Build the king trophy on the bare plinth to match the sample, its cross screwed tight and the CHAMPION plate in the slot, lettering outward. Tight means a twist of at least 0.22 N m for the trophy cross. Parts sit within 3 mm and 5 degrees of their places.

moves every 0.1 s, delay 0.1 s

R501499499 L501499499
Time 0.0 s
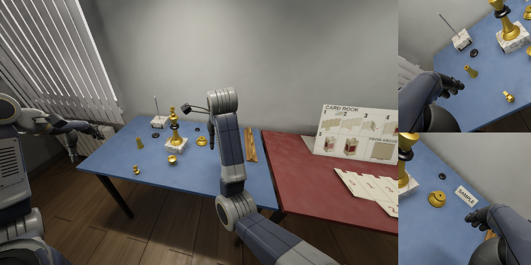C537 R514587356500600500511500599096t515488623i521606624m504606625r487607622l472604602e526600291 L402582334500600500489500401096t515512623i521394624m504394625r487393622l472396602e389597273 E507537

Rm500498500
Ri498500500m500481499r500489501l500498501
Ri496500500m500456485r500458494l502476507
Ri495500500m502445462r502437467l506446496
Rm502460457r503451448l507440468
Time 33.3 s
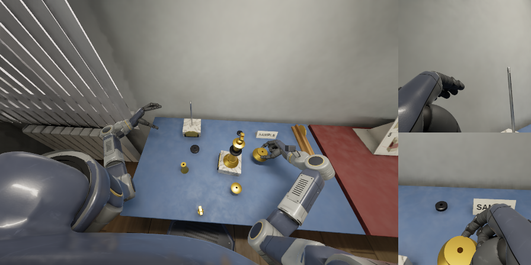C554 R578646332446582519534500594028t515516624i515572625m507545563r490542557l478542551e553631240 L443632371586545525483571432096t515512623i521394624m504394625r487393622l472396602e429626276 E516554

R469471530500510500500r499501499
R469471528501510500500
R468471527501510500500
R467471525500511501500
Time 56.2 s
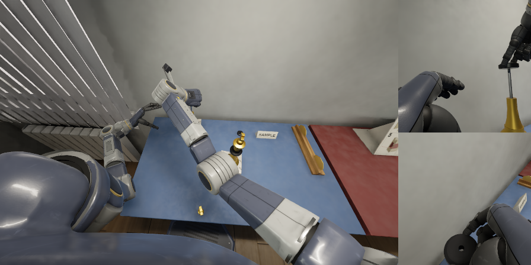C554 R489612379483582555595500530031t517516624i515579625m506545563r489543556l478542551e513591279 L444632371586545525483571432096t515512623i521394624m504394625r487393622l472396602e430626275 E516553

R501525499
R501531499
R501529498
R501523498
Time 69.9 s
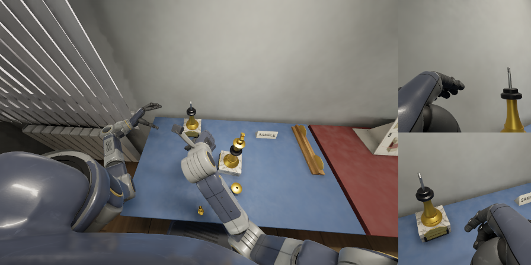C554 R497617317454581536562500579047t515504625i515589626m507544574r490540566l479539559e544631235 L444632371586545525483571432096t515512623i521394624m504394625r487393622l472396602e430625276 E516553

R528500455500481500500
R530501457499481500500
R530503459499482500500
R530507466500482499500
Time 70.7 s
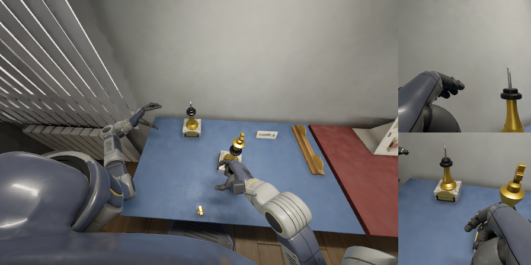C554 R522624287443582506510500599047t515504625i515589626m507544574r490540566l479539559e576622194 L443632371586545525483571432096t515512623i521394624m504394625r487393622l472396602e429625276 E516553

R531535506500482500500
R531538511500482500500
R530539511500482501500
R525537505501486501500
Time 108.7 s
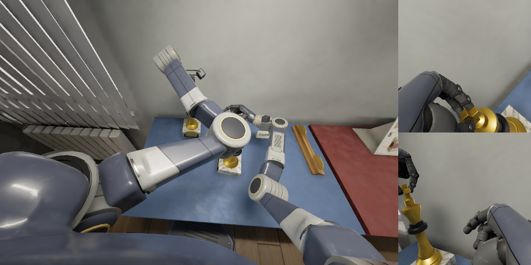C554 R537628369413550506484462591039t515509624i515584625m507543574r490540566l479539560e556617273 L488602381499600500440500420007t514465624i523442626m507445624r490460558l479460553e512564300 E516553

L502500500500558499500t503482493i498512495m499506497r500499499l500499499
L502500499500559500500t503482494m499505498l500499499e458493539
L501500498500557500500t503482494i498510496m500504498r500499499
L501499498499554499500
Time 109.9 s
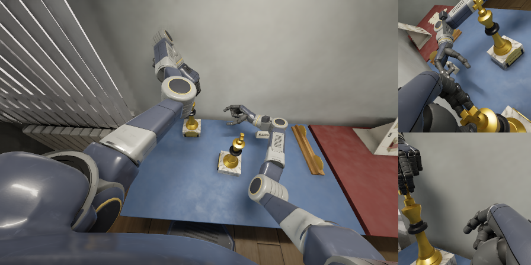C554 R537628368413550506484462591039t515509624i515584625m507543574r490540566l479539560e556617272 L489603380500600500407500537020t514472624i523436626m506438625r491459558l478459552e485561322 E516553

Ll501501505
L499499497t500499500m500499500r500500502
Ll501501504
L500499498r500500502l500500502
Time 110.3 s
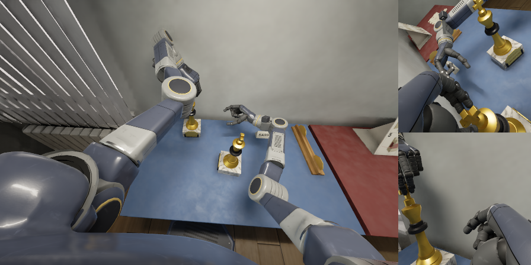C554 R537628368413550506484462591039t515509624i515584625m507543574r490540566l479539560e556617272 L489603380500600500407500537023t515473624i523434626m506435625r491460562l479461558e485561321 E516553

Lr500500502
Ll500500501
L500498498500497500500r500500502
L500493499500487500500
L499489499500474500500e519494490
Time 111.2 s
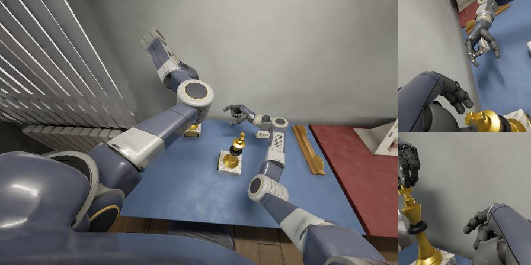C554 R537628368413550506484462591039t515509624i515584625m507543574r490540566l479539560e556617272 L488598380500600500406500466023t515472624i523434626m506435625r491460565l479461560e503560310 E516554

L498500498500442501500
L498500498500443501500e532514458
L498499498500446501500
L499499498501449501500e519509466
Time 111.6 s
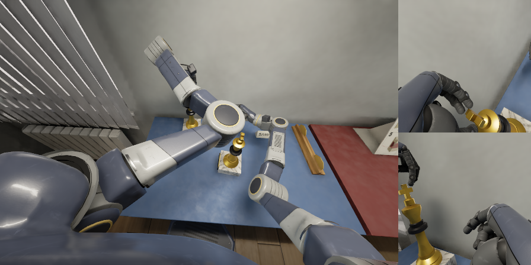C554 R537628369413550506484462591039t515509624i515584625m507543574r490540566l479539560e556617272 L487598380501600499475499403023t515472624i523434626m506435625r491460565l479461560e516565293 E516553

L499499499501451501500
L500499499500453501500
L500501499500454501500
L500502498500453501500
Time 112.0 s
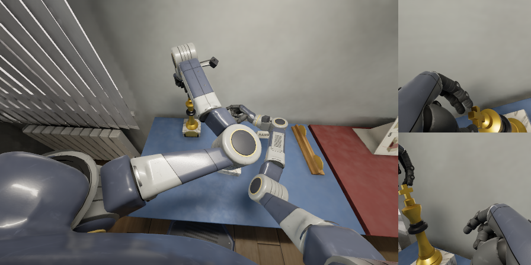C554 R537628369413550506484462591039t515509624i515584625m507543574r490540566l479539560e556617273 L487598379501600500538499408023t515472624i523434626m506435625r491460565l479461560e520570285 E516554

L500503498500453501500t500496500i500505499m500503500e493504513
L500507498500457500500t500495500i500506499m500504500
L499511499500464500500t500495500i500506500m500504500
L498509499500483500500t500495500i500504500m500504500
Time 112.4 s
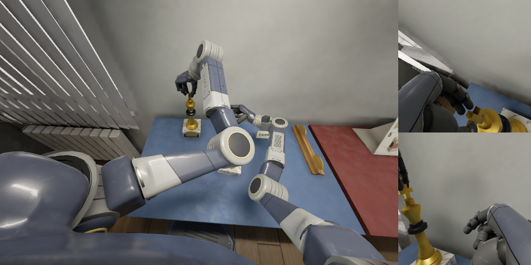C554 R537628369413550506484462591039t515509624i515584625m507543574r490540566l479539560e556617272 L487601379500600500587500451016t515469625i523439625m506438625r491460565l479461560e516572291 E516553

L498504499500503500500t500500499i500498500m500504500
L499501499500522499500t500500499i500497500m500504500
L499501500500537499500t501485496i499507498m500504498l500500499e509502482
L498500500500544500500t502471489i498517494m500510494r499500497l500500497
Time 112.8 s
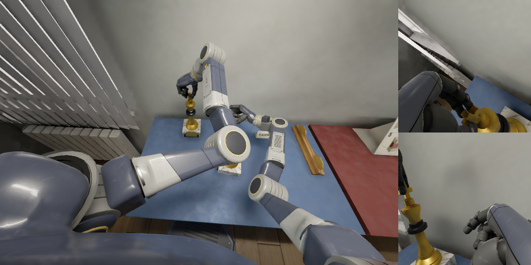C554 R537628368413550506484462591039t515509624i515584625m507543574r490540566l479539560e556617272 L487602379501600500575499433012t516468624i523438625m506443625r491460565l479461559e518574286 E516553

L498499500500546500500t504460480i496524491m499515491l501500497
L498499501500546500500i496522490r500500497
L498499501501546500500t505466483r500500497l501499498
L498499501501547500500t504466483i503522491m502511494l501499498
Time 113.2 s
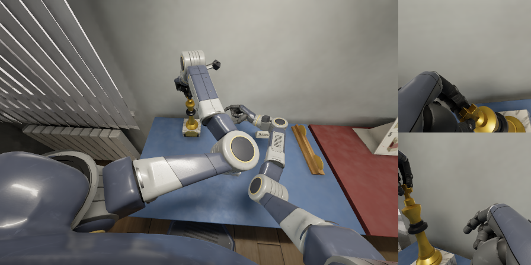C554 R537628369413549506484462591039t515509624i515584625m507543574r490540566l479539560e555617273 L487603379500600499523499403005t515464623i517440625m503446623r490460562l479461556e519570286 E516553

L499499501501549500500t503467483i502521491m502510494r500500497l500500498
L501499501500552499500t502470486i502520492m501509495r500499497l500500498
L502499501500555499500t500475489i502517493m499508496l500500498
L503499500500557500500t499480492i500514495m500506497r500499497l500499498e466490544
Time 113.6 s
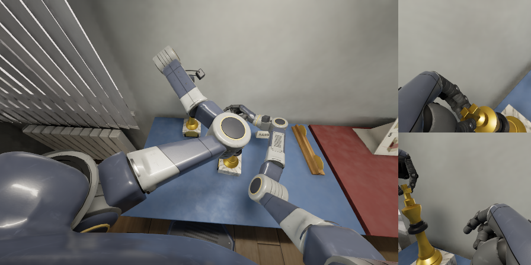C554 R537628369413550506484462591039t515509624i515584625m507543574r490540566l479539560e556617272 L487603380500600499449499414006t515464624i523441625m506445623r490459559l479460554e511565300 E516554

L503499498500558500500t501483494i498510496m500506497l500499498
L502499497500558499500t503481493m500508496r500499498e459492538
L501499497500556499500t504479492i498510496l500499499
L501499497500554499500
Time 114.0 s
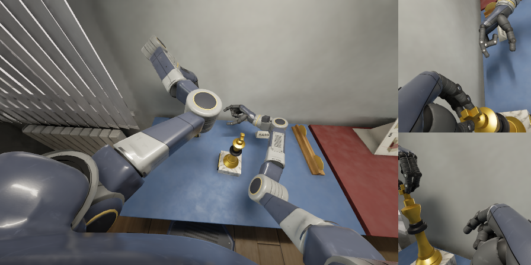C554 R537628368413550506484462591039t515509624i515584625m507543574r490540566l479539560e556617272 L488603380499600500400499495007t513465624i524443625m506444624r490458556l478459551e494562316 E516553

L501499496500541499500t501490497i499505498m500504498
L500499496500523500500t499500500i501500500m500499500l500501500
L500499496500510500500t500502500i500499500m500498500
Lt500503500i500497500m500497500
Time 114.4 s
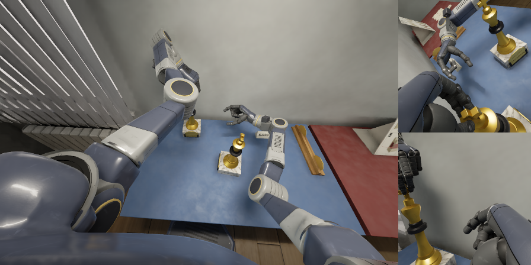C554 R537628368413550506484462591039t515509624i515584625m507543574r490540566l479539560e556617272 L489603380500600500407500537010t512467624i524441625m506442624r490458556l478459551e485561321 E516553

Lt501503500i500496500m500496500
Lt501505500i500494500m500495501r500502502l501500501
Lt502504500i500496500m500495501r500502506l501501505
Lr500501505l501501504
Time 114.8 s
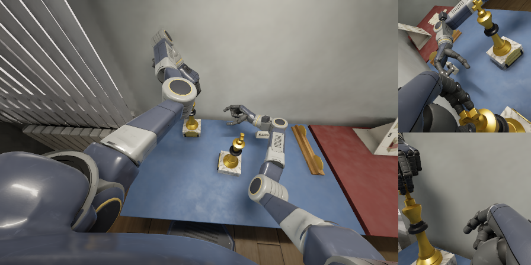C554 R537628368413550506484462591039t515509624i515584625m507543574r490540566l479539560e556617272 L489603380500600500407500537019t513471624i524436625m506438624r490459557l478460552e485561322 E516554

Li500499500m500498501r500500503
L500499499r500500502l500500502
Lr500500502
Lr500500502l500500502
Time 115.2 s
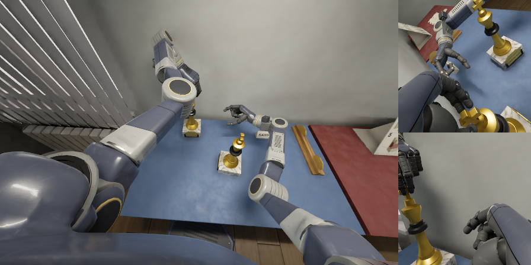C554 R537628368413550506484462591039t515509624i515584625m507543574r490540566l479539560e556617272 L489603380500600500407500537023t514472624i524435625m506435625r490460563l478461557e485561322 E516553

Lt501500500r500500502l500500502
Lr500500502
L500498499500497500500r500500502l500500502
L500494499500487500500e509497495
L499490499500474500500e520495489
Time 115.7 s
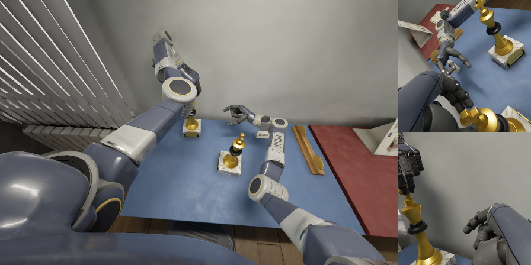C554 R537628368413550506484462591039t515509624i515584625m507543574r490540566l479539560e556617272 L489602380500600500404500529023t515472624i524435625m506435625r490460565l478461559e487561320 E516553

L499489499500460500500
L499491499500450500500l501500500
L499495498500445501500e539504470
L498498498500443501500e540506463
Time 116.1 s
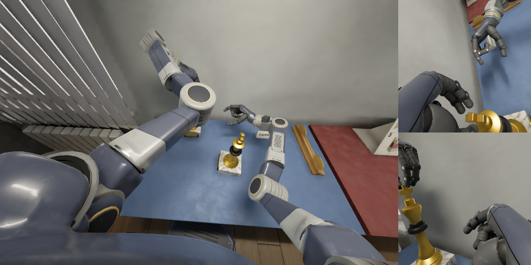C554 R537628368413550506484462591039t515509624i515584625m507543574r490540566l479539560e556617272 L488598381500600500409500458023t515472624i524434625m506435625r490460566l479461559e502560310 E516553

L498499498500442501500
R500499499500500500500 L498499498500443501500e532513459
L498500498500446501500
L498499498500448501500e520508466
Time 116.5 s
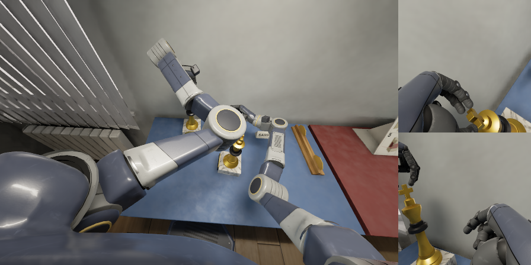C554 R537628369413550506484462591039t515509624i515584625m507543574r490540566l479539560e556617272 L487598380501600499483499401023t515472624i524434625m506435625r490460566l479461559e516566293 E516554

L499499498501451501500
L500499498501453501500
L500500499500454501500
L500502499499453501500e496509504
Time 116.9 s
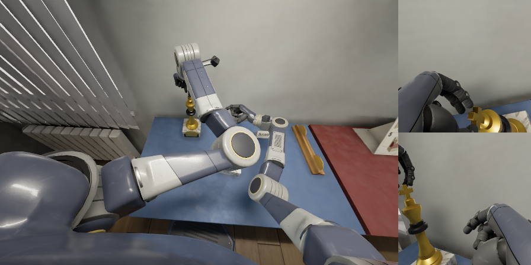C554 R537628369413550506484462591039t515509624i515584625m507543574r490540566l479539560e556617273 L487598379501600500545500410023t515472624i524434625m506435625r490460566l479461559e520571285 E516554

L500503498500452501500t500498500i500502500m500503500
L500507498500456501500t500496500i500504500m500505500
L499511499500464500500i500504500m500505500
L498509499500481500500t500496500i500504500m500505500
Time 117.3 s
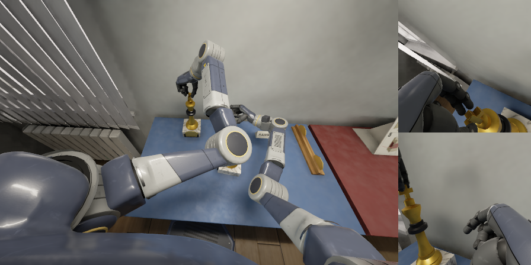C554 R537628369413550506484462591039t515509624i515584625m507543574r490540566l479539560e556617272 L487601379500600500590500456016t515469624i524438625m506439625r490460566l479461559e516573291 E516553

L499504499500501500500t500497500i500504500m500505500e500500500
L499501499500521499500t500501500i500504500e506502488
L499499499500535499500t500499500i499500500m500501500
L499500500500543500500t501486496i498506498m500505497r500500499l500500499
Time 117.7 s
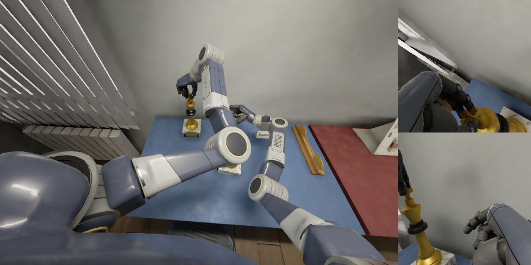C554 R537628368413550506484462591039t515509624i515584625m507543574r490540566l479539560e556617272 L487603379500600499570499429012t516469624i524439626m506444625r490460565l479461559e518574287 E516553

L499500500500546500500t502471488i497513494m499511493r500500497l500500497e506494491
L499500501501546500500t503466483i497518492m499514491e503492498
L499499501501546500500t503468485m499513493r500500497l501500497
L499499501500547500500t504467484i498519492m499514493r500500497
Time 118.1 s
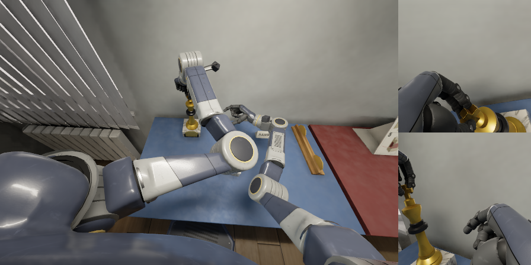C554 R537628369413550506484462591039t515509624i515584625m507543574r490540566l479539560e556617273 L487603380500600499516499401006t516465623i522441625m507446623r491460562l479461556e519571286 E516554

L500499501500549500500l500500498
L500499501501552500500t503469485i498518493m500512494r499500497l500500498
L501499500500555499500t503470486i497517493m503510494l500500498
L502499500500557499500t503471487i498516494m503509495r500499497l500499498e467487544
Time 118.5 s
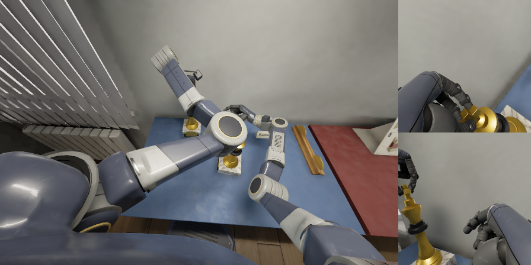C554 R537628369413550506484462591039t515509624i515584625m507543574r490540566l479539560e556617272 L488603380500600500433499425006t515465624i522441625m504447623r490460559l479460553e511567300 E516553

L502499500500558499500t502473488i498515494r500499498l500499498
L503499499500558500500t501474489m501509495e459491539
L502499498500557500500t501476490i497513495m501508496r500499499l500499499
L502499497500554499500t501477490l500499499
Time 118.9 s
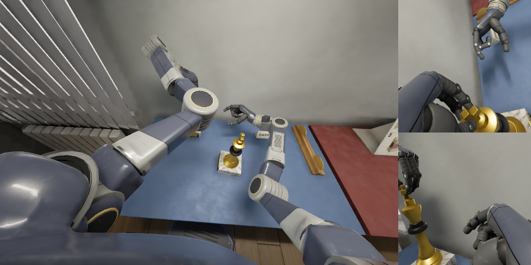C554 R537628368413550506484462591039t515509624i515584625m507543574r490540566l479539560e556617272 L489603381499600500400499504007t515465624i523441625m505447624r490459557l478459552e495563316 E516553

L501499497500542499500t500488496i499507498m500504498
L501499497500525499500t500500501i500501500m499500500r500501500l500501501
L500499497500511500500t500502500i500499500m499499500l500501501
R500499498 L500499497t500502500i500498500m500497500
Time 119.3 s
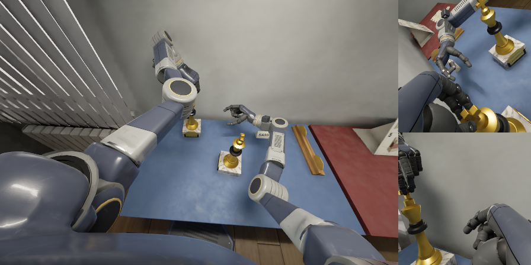C554 R537628368413550506484462591039t515509624i515584625m507543574r490540566l479539560e556617272 L489603380500600500407500537010t515468625i523440626m504446624r490460557l478459552e484561322 E516553

Lt500503499i500497499m500496500
L500500498500500500500t500504500i500494500m500492501r500500502l501500502
L500500499m501492501r500501504
Li501498500m502494501r500500507l501501505
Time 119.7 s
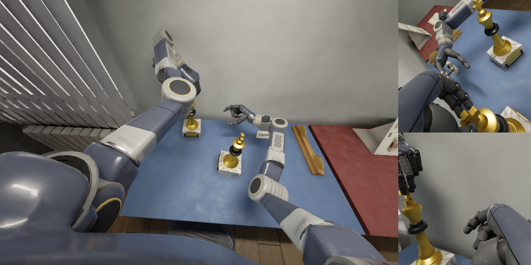C554 R537628368413550506484462591039t515509624i515584625m507543574r490540566l479539560e556617272 L489603380500600500407500537021t515472624i523434625m504438625r490460559l479460554e484561322 E516553

Lm502496500l500501503
L499496498500493500500m501498500l500500503
L499491499500482500500r500500502l500500502e513496493
L500489499501468500500e525496487
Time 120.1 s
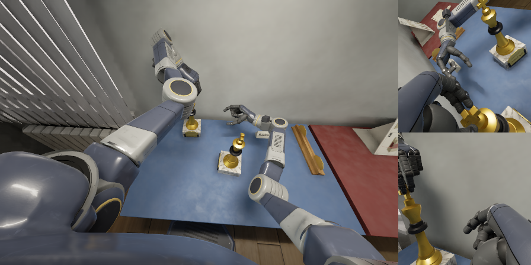C554 R537628368413550506484462591039t515509624i515584625m507543574r490540566l479539560e556617272 L489601380500600500402500518023t515473624i524434625m506435625r491460565l479460558e487561320 E516554

L500490499501453500500r500500502l500500501e535500479
L499493498500445500500l500500501e540504471
L498497498500443501500e540506466
L498499498500442501500
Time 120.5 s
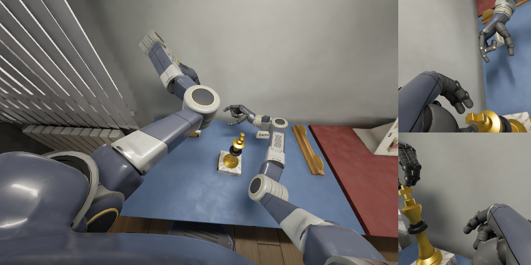C554 R537628368413550506484462591039t515509624i515584625m507543574r490540566l479539560e556617272 L488599380500600500421500439023t515473624i524434625m506434625r490460566l478460559e504562308 E516554

L498499498500442501500e534511460
L498499498500444500500
L498499498500448501500e522511464
L499499498500450501500e516509470
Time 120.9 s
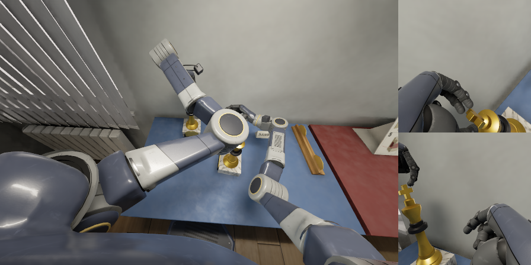C554 R537628369413550506484462591039t515509624i515584625m507543574r490540566l479539560e556617273 L487599380501600499492499400023t515473624i524434625m506434625r490460566l478460559e517567291 E516553

L500499499501452501500
L500499499501454501500
L500501499500453501500
L500502498499452501500e495506507
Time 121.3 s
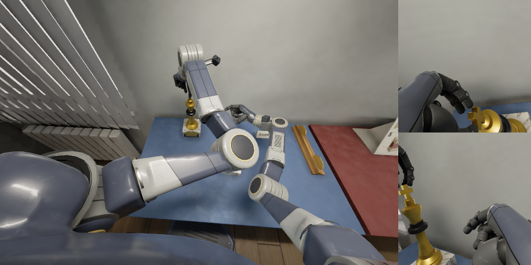C554 R537628369413550506484462591039t515509624i515584625m507543574r490540566l479539560e556617273 L487599379501600500560500420023t515473624i524434625m506434625r490460566l478460559e519572285 E516554

L500505498500454501500t500495500i500504500m500504500
L500509499500460501500
L499511499500472500500i500504500m500504500
L499506499500491500500t500501500i500499500m500504500
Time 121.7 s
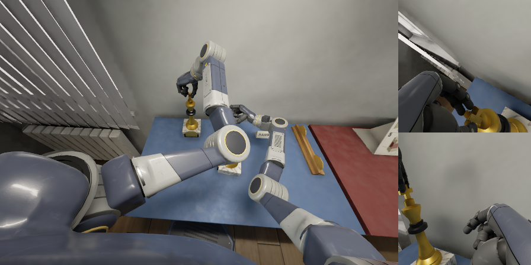C554 R537628369413550506484462591039t515509624i515584625m507543574r490540566l479539560e556617272 L487602379500600500591500459016t515469624i524438625m506439625r490460566l478460559e516573291 E516554

L499502499500511500500m500504500e503501495
L499500499500529499500m500504500
L499500499500540499500t500494499i499502500m500501500r500500499
L499500500500544500500t501478493i498511497m500507496r500500498l500500499e507498487
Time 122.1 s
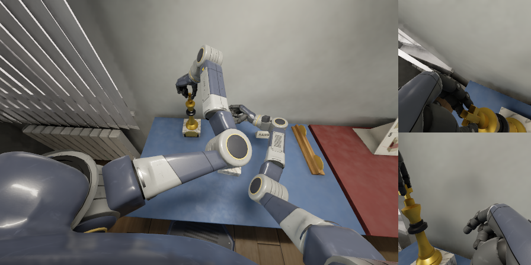C554 R537628369413550506484462591039t515509624i515584625m507543574r490540566l479539560e556617272 L487603379500600500570499428016t516470624i524436625m506443625r490460566l478460559e518575286 E516553

L499500501500546500500t503465485i497519493m499513492r500500497l501500497
L499499501501547500500t504463481i497521491m499514491r500500497e499494505
L499499501501547500500i497520491m499514492r500500497l501499498
L499499501500547500500r500500497l500500498
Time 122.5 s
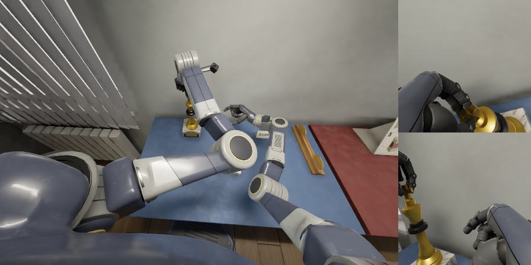C554 R537628369413550506484462591039t515509624i515584625m507543574r490540566l479539560e556617273 L487603380500600499507499400006t515464623i522440624m507445623r491460563l479460556e519572287 E516553

L500498502500550500500i498519492m498515492r500500497l500500498
L502499501501553500500r500500497l500500498e478486538
L502499501501556500500t504467483i499518493m499513493r499500497l500499498
L503499500500558499500t503468483i498517493m503510494l500499498e464489544
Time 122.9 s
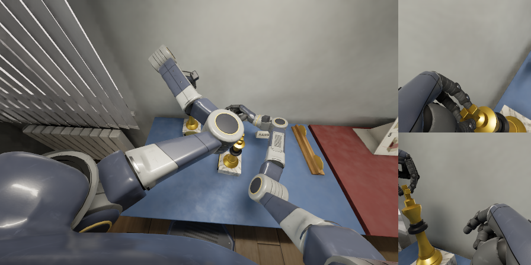C554 R537628369413550506484462591039t515509624i515584625m507543574r490540566l479539560e556617273 L488603381499600500434500425005t516464623i524441624m502447622r490460559l479460554e510567302 E516553

L503499499499559499500t503469484r500499498l500499498
L503499498499558499500t502470485i497515494m501511494l500499498e458492536
L502499497500555499500t502472487m501510495r500499499
L502498496500550499500t501478491i497511496m500508496
